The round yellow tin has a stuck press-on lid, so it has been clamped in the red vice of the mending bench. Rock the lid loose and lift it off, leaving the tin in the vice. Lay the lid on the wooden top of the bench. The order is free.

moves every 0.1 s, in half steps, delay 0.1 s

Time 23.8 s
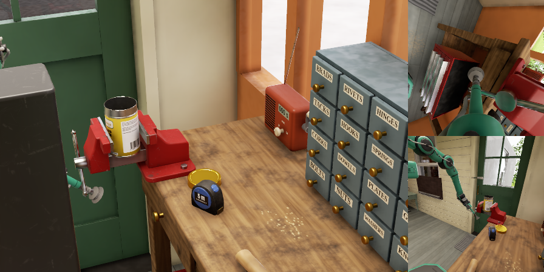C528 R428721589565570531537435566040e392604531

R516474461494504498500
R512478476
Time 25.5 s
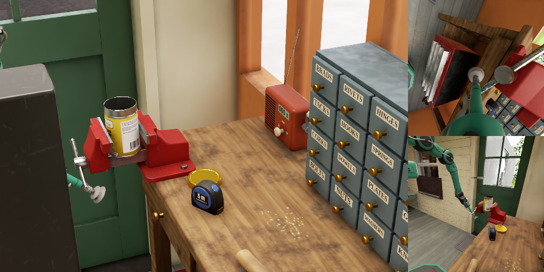C528 R430716581567569527537437568040e392596532

R521500440496502499500
R521476427497500503500
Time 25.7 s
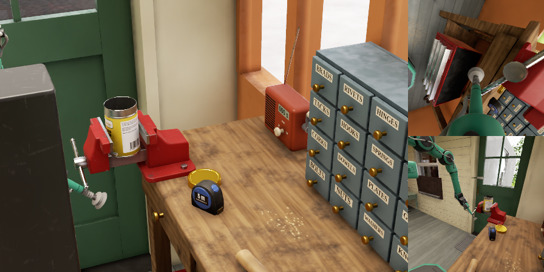C528 R432718577567569525538438569040e392596532

R515448427502498510500
R507430438508494519500
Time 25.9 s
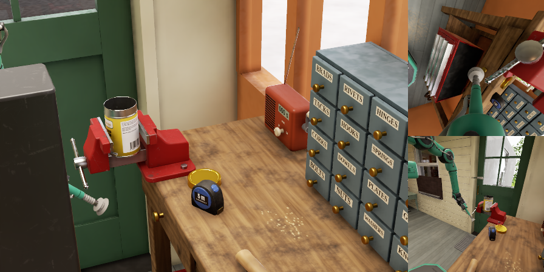C528 R434716569567570525538439570040e393591532

R499422448511492527500
R490424458514492530500
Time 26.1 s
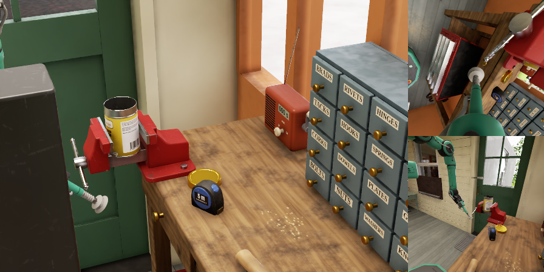C528 R435708562561574528541440569040e395579531

R484428469514492530500
R479428478514490530500
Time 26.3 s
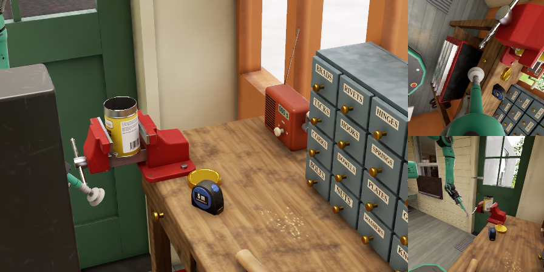C528 R434700557552578534545441567040e399567529

R477428481514490530500
R474430481513492529500
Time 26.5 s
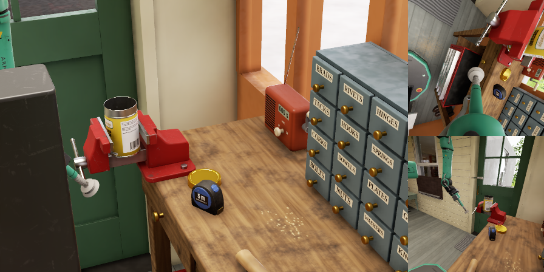C528 R431692554541582541549443566040e403557524

R474436484510492526500
R478450489506494518500
